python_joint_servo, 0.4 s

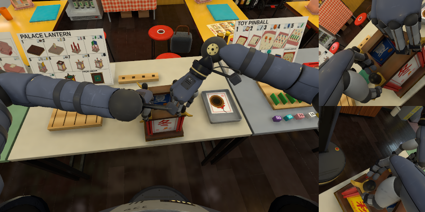R joints 71 38 -79 98 111 -79 -74, 430 -88 218, 0 0 -100, -63 78 0, 37, tips 15 21 124, 24 72 125, 6 73 125, -10 40 66, -21 39 60. L joints 76 32 -94 132 37 -91 94, 413 42 218, -1 -2 -100, -99 12 0, 36, tips 15 -21 124, 24 -73 125, 6 -72 126, -10 -40 66, -21 -39 59. Torso joints 794. Base. Head 0 56. Camera 121 0 693, 56 0 -83, 0 -100 0
right.servo_j([1.246, 0.670, -1.380, 1.716, 1.934, -1.380, -1.283])
right.gripper.move(0.037)
right.move_thumb(0.015, 0.021, 0.124)
right.move_index(0.024, 0.072, 0.125)
right.move_middle(0.006, 0.073, 0.125)
right.move_ring(-0.010, 0.040, 0.066)
right.move_little(-0.021, 0.039, 0.060)
left.servo_j([1.325, 0.553, -1.645, 2.305, 0.638, -1.591, 1.640])
left.gripper.move(0.036)
left.move_thumb(0.015, -0.021, 0.124)
left.move_index(0.024, -0.073, 0.125)
left.move_middle(0.006, -0.072, 0.126)
left.move_ring(-0.010, -0.040, 0.066)
left.move_little(-0.021, -0.039, 0.059)
torso.move(0.794)
base.move(0.000, 0.000, 0.000)
head.move(-0.002, 0.978)

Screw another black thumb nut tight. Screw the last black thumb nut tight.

right.servo_j([1.294, 0.526, -1.427, 1.576, 1.975, -1.639, -1.657])
right.gripper.move(0.013)
right.move_thumb(0.015, 0.034, 0.124)
right.move_index(0.023, 0.060, 0.125)
right.move_middle(0.006, 0.060, 0.125)
right.move_ring(-0.010, 0.040, 0.067)
right.move_little(-0.021, 0.040, 0.060)
left.servo_j([1.363, 0.368, -1.681, 2.211, 0.761, -1.901, 2.110])
left.gripper.move(0.024)
left.move_thumb(0.015, -0.029, 0.124)
left.move_index(0.024, -0.065, 0.125)
left.move_middle(0.006, -0.066, 0.125)
left.move_ring(-0.011, -0.040, 0.066)
torso.move(0.795)
